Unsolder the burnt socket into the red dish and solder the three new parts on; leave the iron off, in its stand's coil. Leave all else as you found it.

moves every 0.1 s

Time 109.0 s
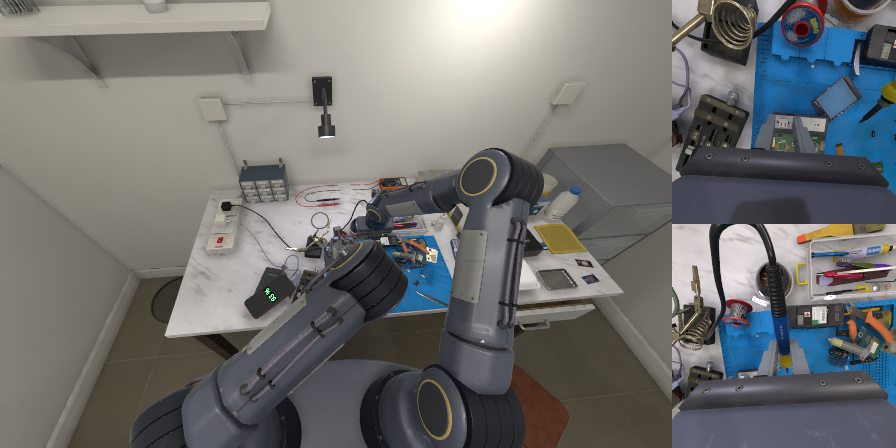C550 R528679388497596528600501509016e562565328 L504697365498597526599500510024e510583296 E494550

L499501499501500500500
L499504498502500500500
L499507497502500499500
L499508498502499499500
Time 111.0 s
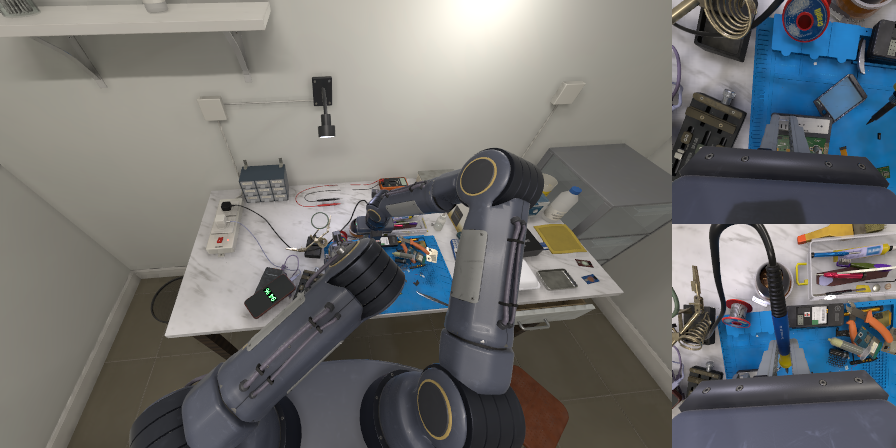C550 R528679388497596528600501509016e562565328 L504700364499596529599498511014e510584297 E494550

L499497499
hold
hold
hold
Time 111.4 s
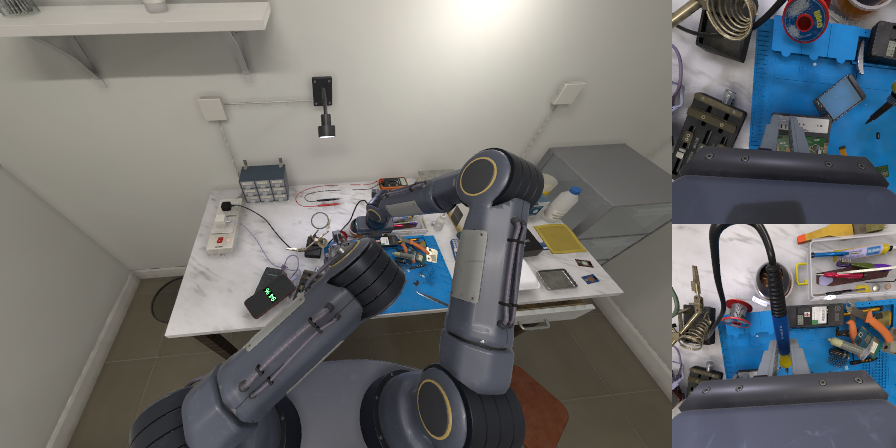C550 R528679388497596528600501509016e562565328 L504700364499596529599498511014e510583297 E494550

hold
hold
L499496499
L499492499
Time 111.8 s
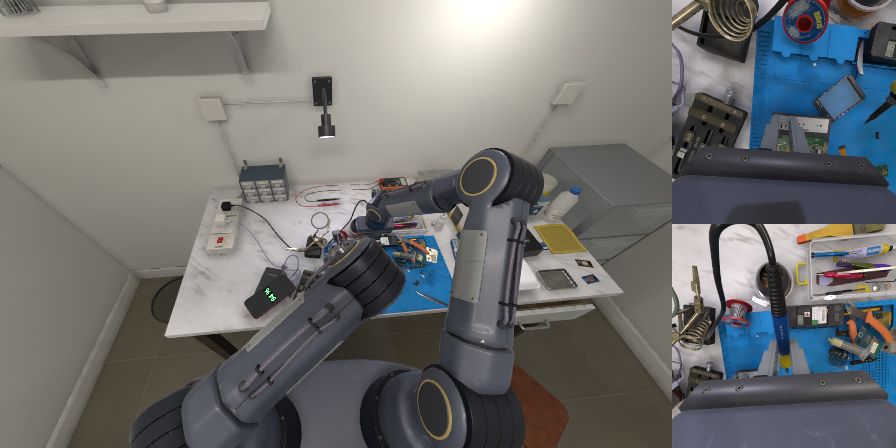C550 R528679388497596528600501509016e562565328 L504700364499596529599498511014e510583297 E494550

L500490495501500500500
L501491489502500500500
L503494480504500500500
L504499475505499501500
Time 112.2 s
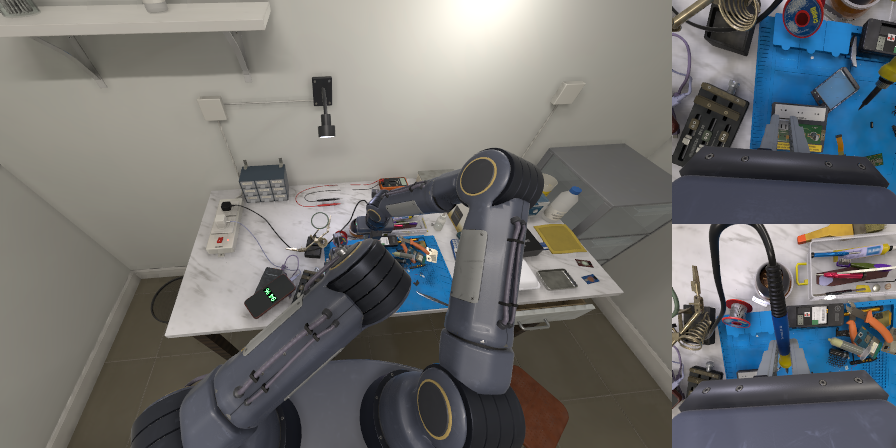C550 R528679388497596528600501509016e562565328 L504696358498595533599498511014e510579293 E494550

L503504479504500501500
L501508488502500500500
L499508495
L499506498
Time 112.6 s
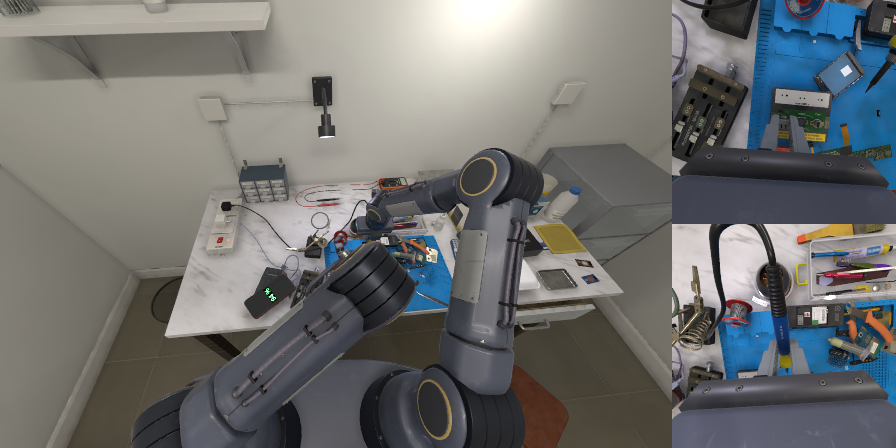C550 R528679388497596528600501509016e562565328 L505699354498594535599498511014e511578291 E494550

L500503500
hold
hold
hold
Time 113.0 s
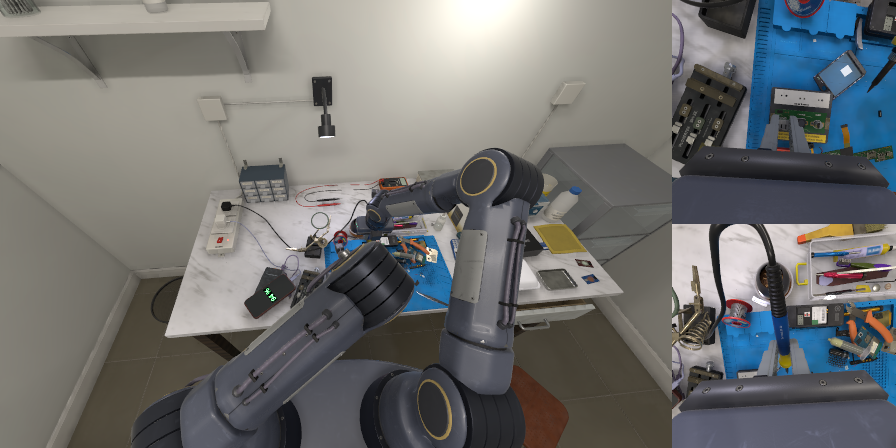C550 R528679388497596528600501509016e562565328 L505700354498594535599498511014e511579292 E494550

hold
L499500498497500500500
L498501496494500500500e504506499
L498502497e503505500
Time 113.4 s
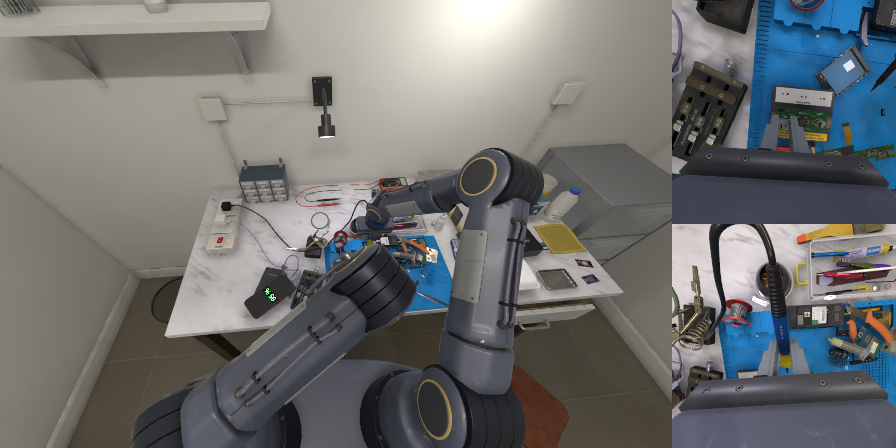C550 R528679388497596528600501509016e562565328 L505701353498595530599499511014e512580292 E494550

L499502498e501504501
hold
hold
hold
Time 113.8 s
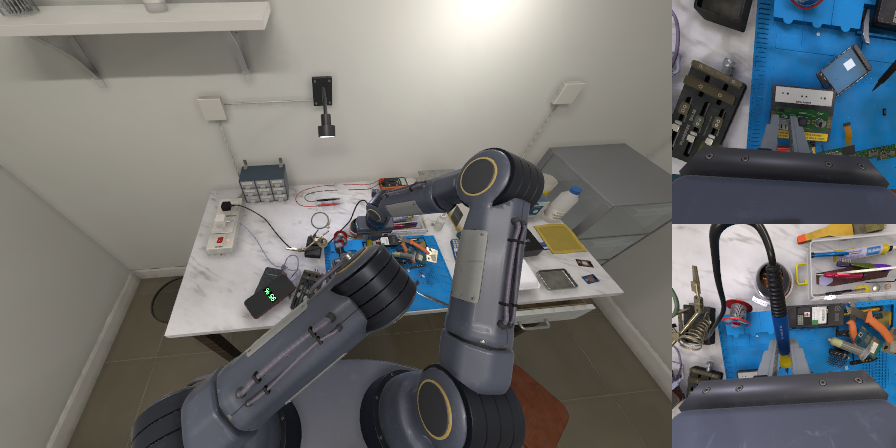C550 R528679388497596528600501509016e562565328 L505701353498595530599499511014e512580292 E494550

hold
hold
hold
hold
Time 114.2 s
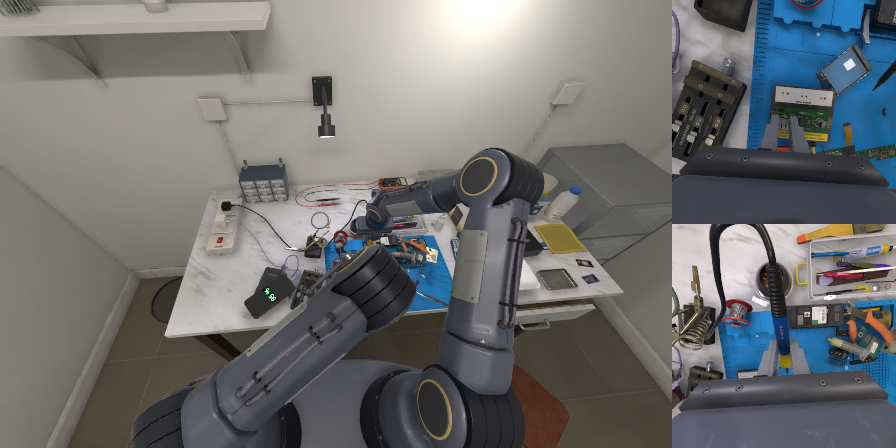C550 R528679388497596528600501509016e562565328 L505701353498595530599499511014e512580292 E494550

hold
hold
hold
hold
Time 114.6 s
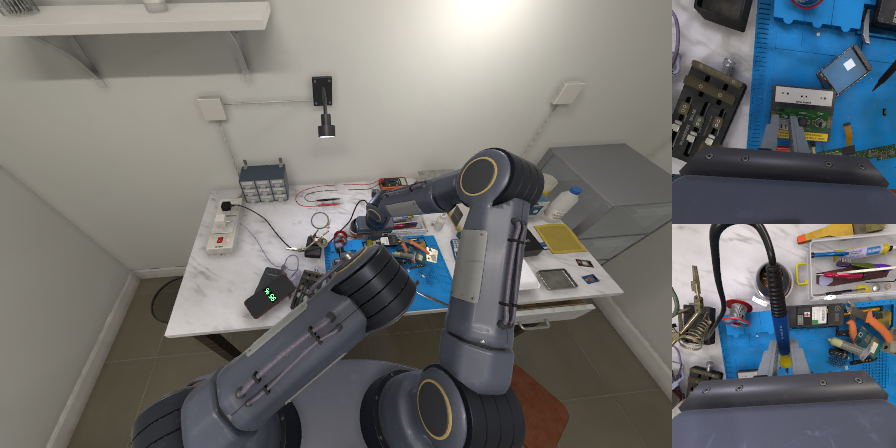C550 R528679388497596528600501509016e562565328 L505701353498595530599499511014e512580292 E494550

hold
hold
hold
hold
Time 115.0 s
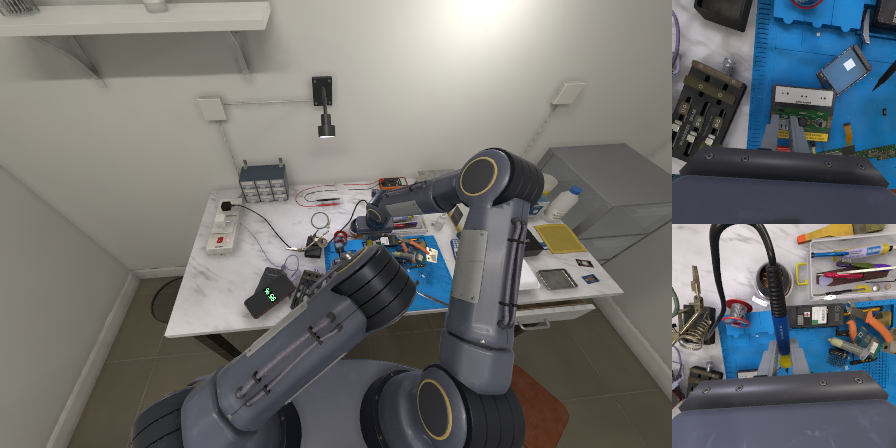C550 R528679388497596528600501509016e562565328 L505701353498595530599499511014e512580292 E494550

hold
hold
hold
hold
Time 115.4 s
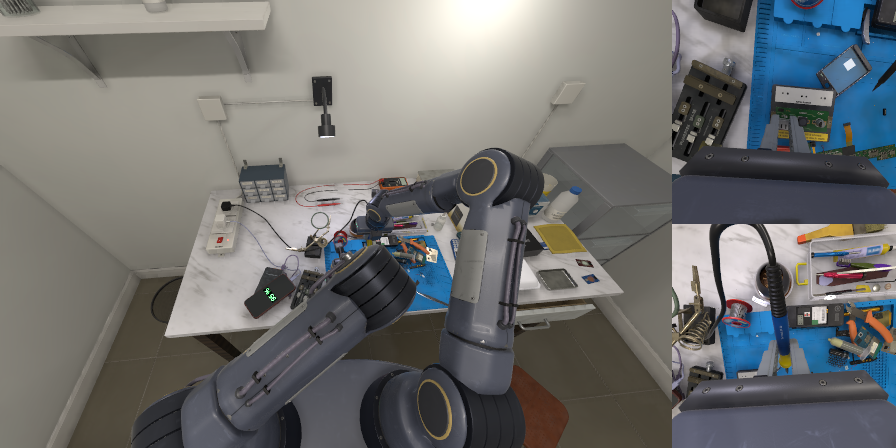C550 R528679388497596528600501509016e562565328 L505701353498595530599499511014e512580292 E494550

hold
hold
hold
hold
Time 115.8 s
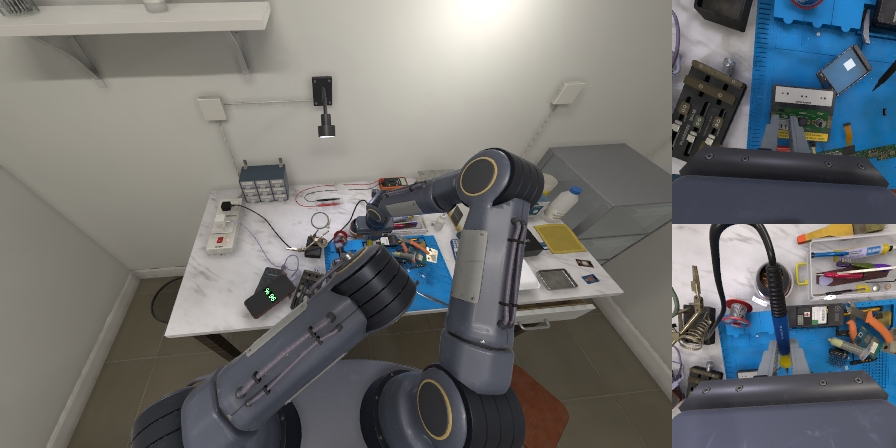C550 R528679388497596528600501509016e562565328 L505701353498595530599499511014e512580292 E494550

hold
hold
hold
hold
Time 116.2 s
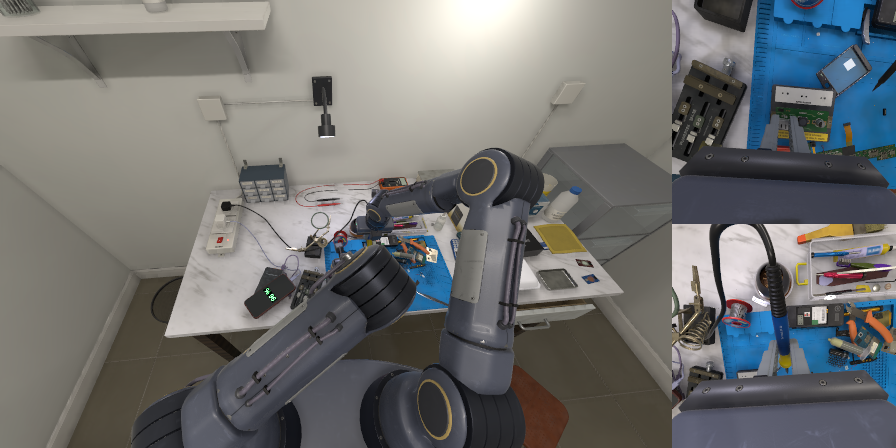C550 R528679388497596528600501509016e562565328 L505701353498595530599499511014e512580292 E494550

hold
hold
hold
hold
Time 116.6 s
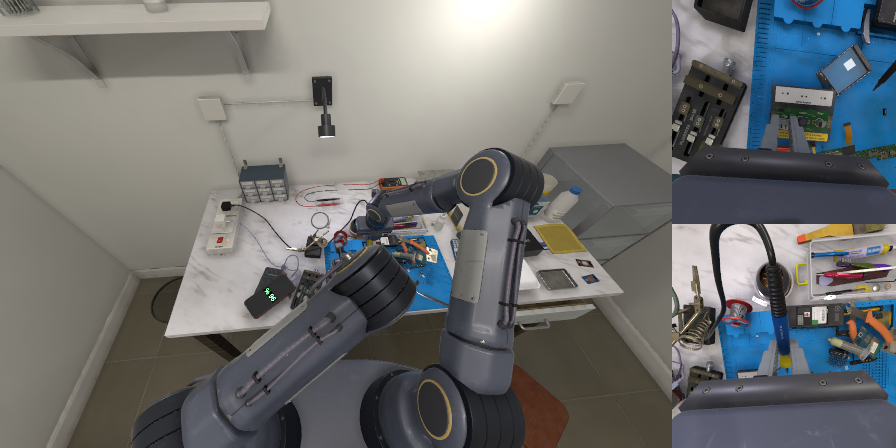C550 R528679388497596528600501509016e562565328 L505701353498595530599499511014e512580292 E494550

L499500499500500500510
L499500499500500500505
hold
hold
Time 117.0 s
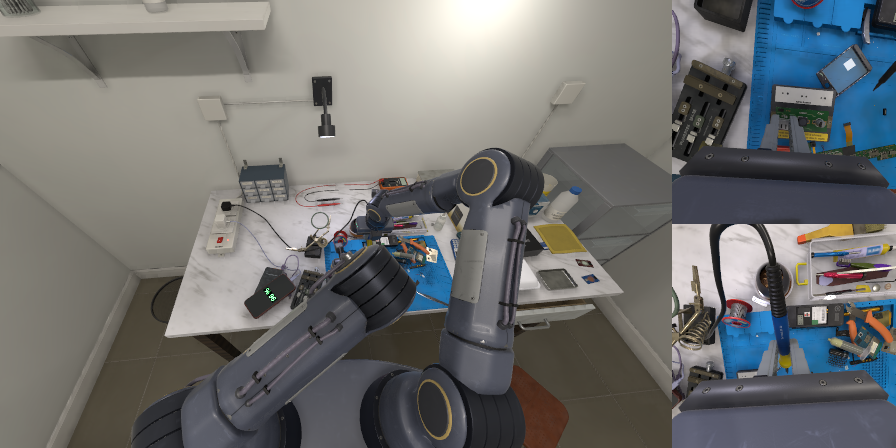C550 R528679388497596528600501509016e562565328 L505701353498595530599499511020e512580292 E494550

hold
hold
L500498499
L500495499
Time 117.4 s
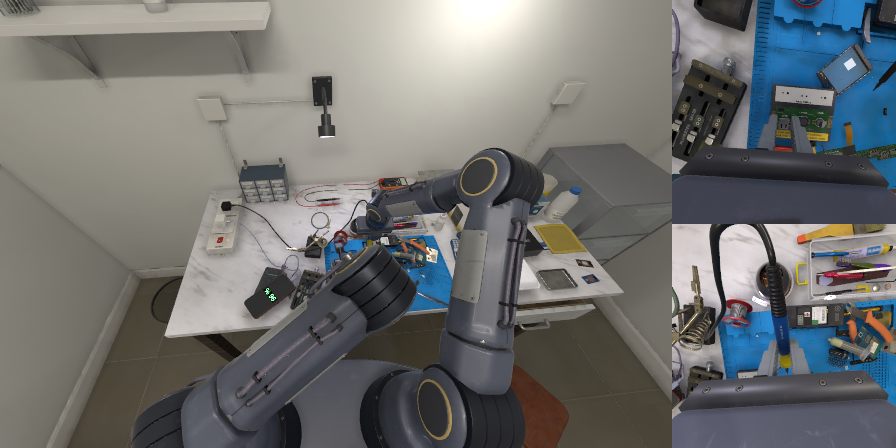C550 R528679388497596528600501509016e562565328 L505701353498595530599499511019e512580292 E494550

R499498497 L499491499
R497498493501502500500 L496486499
R494497488501504500500 L489483499
R490497479502507500500 L471481499
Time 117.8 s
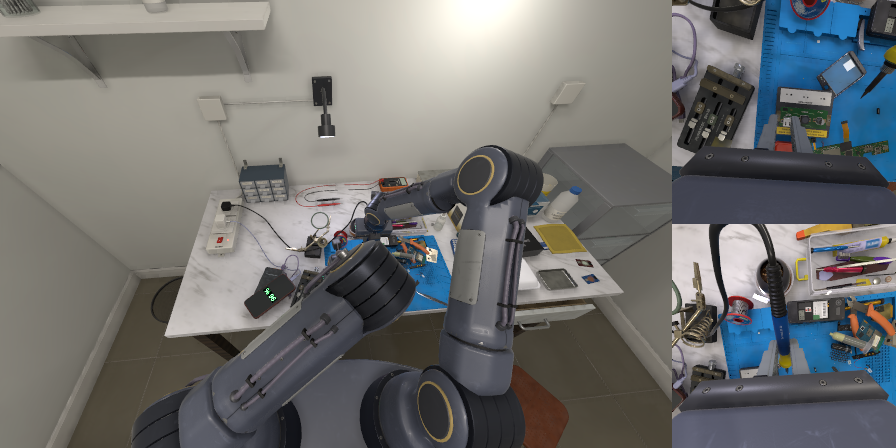C550 R527678385498596529600501505016e560563327 L502695353498595530599499511019e510576290 E494550

R487497472503509500500 L454481500500500501500
R485498469503511499500e466482488 L445482500
R488500473502510499500 L445484501501500501481
R493505483501506500500 L445486503
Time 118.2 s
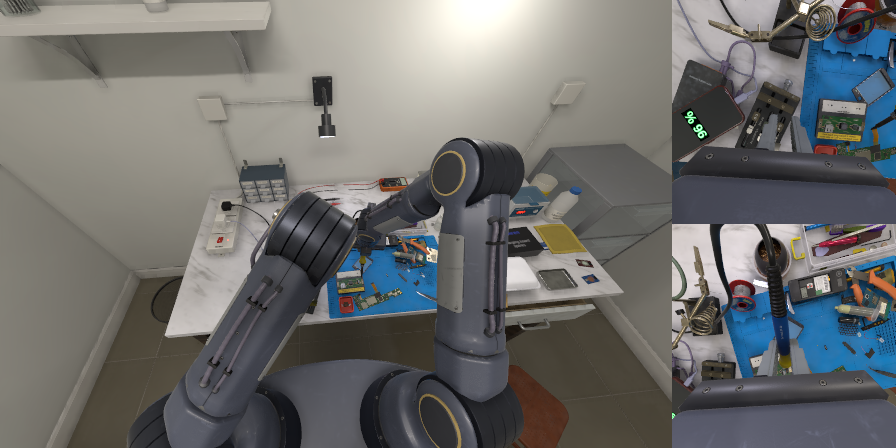C550 R522678373502594533600501491016e547556322 L480688354497595531599500511018e492563300 E494550

R497508492 L443488505501500501500
L443491507500500502500
R500501499 L441493508
L442494509501500501500
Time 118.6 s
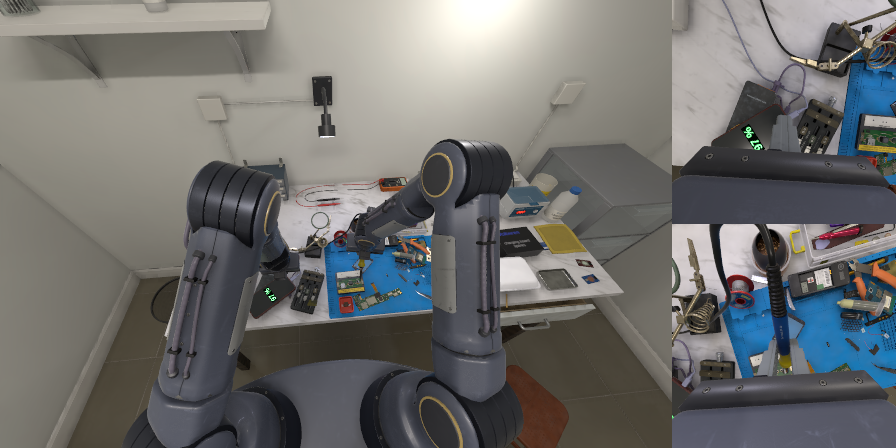C550 R522680372502595532600501490016e544556322 L454684357495595531599501511000e468557308 E494550

L444495511501500501500
L445496514
L446496518500500501500
L449497523501500501500e474509510
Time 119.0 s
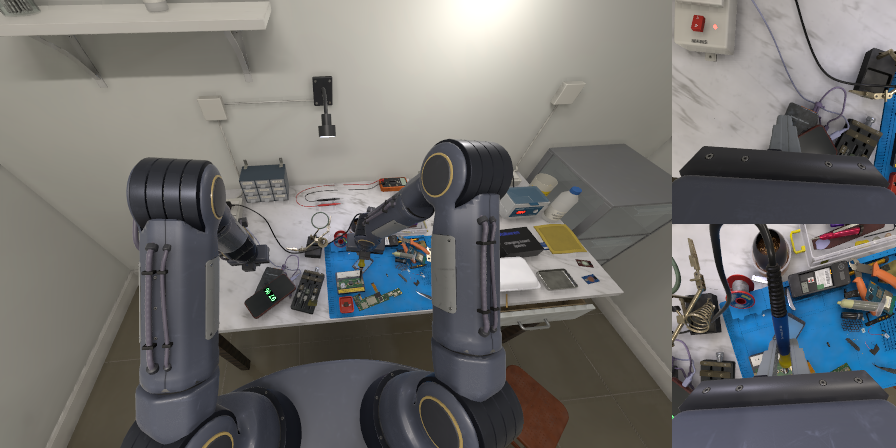C550 R522680372502595532600501490016e544556322 L431682365494595532599503511000e449557312 E494550

L452498526
L456499529
L456500532501500501500
L457500534
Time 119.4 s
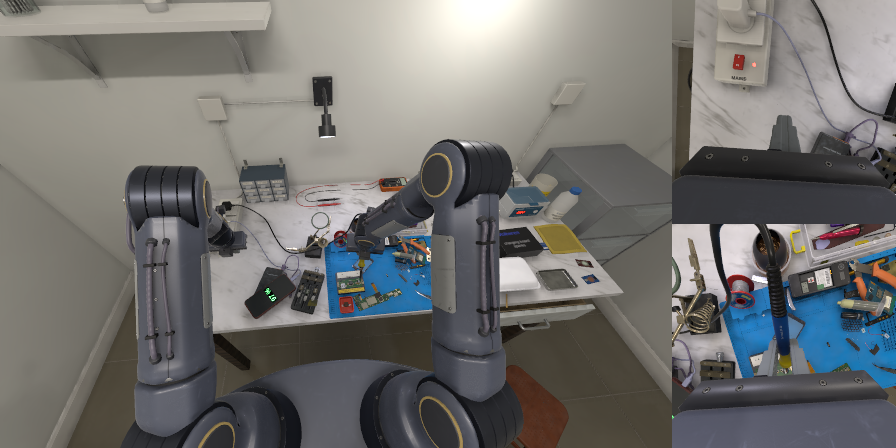C550 R522680372502595532600501490016e544557322 L412683378493594533599503511000e441563317 E494550

L458500534
L457500534
L459501533501500501500
L464503529
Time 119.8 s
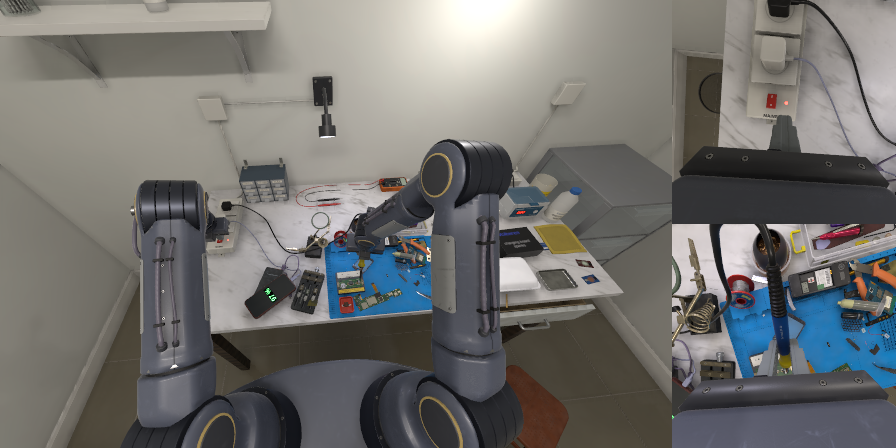C550 R522680372502595532600501490016e544556322 L394684392493594533599504511000e433575323 E494550

L473506522e488531512
L484511512
L496511504
L501506500
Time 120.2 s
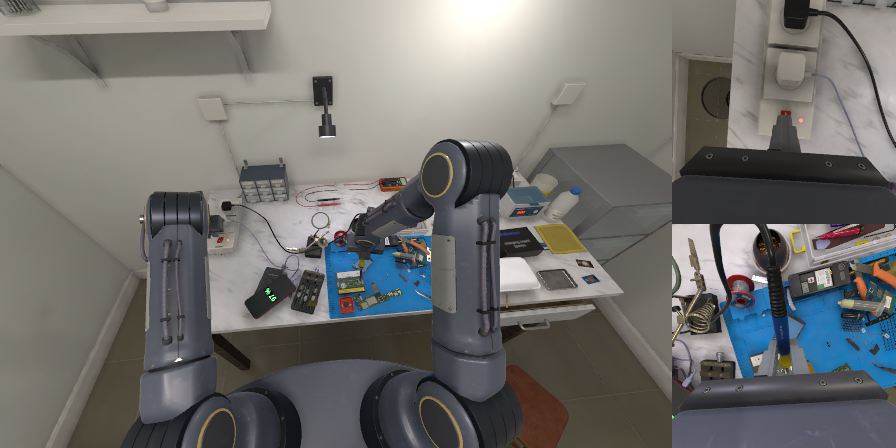C550 R522680372503595532600501490016e544556322 L388688397493594533599504511000e429585327 E494550

L501501499
hold
hold
hold
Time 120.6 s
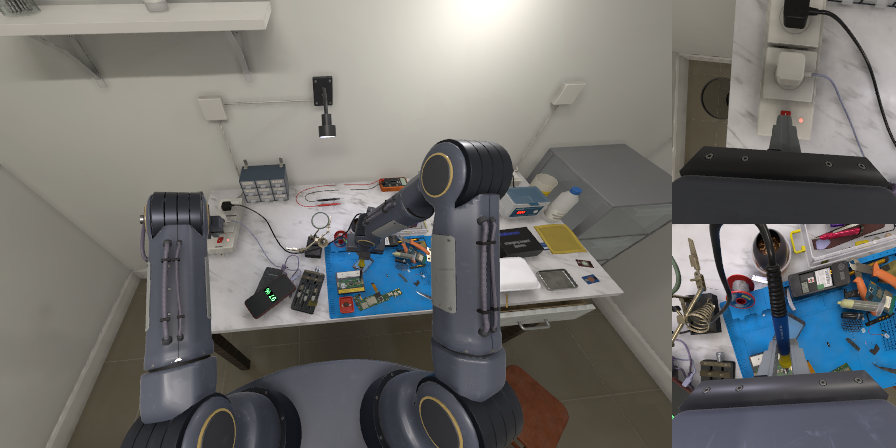C550 R522680372502595532600501490016e544556322 L388688397493594533599504511000e429585327 E494550

hold
L501498499
hold
hold
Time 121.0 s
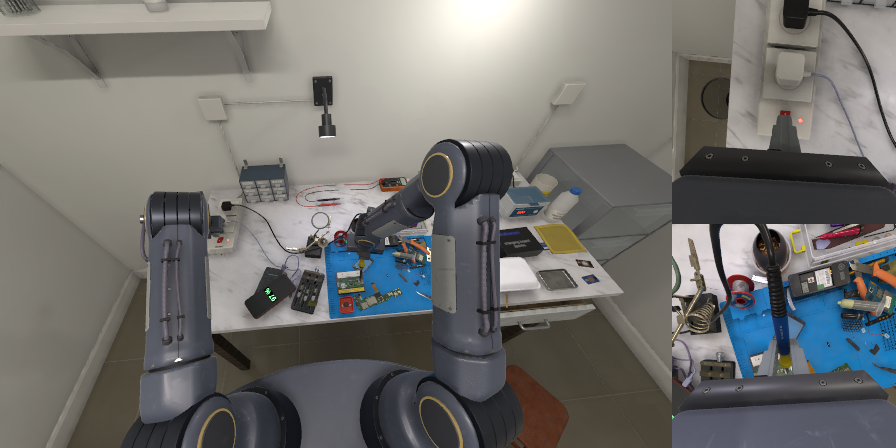C550 R522680372502595532600501490016e544556322 L388688397493594533599504511000e429585327 E494550

L501499499
hold
hold
R501500499501500500500
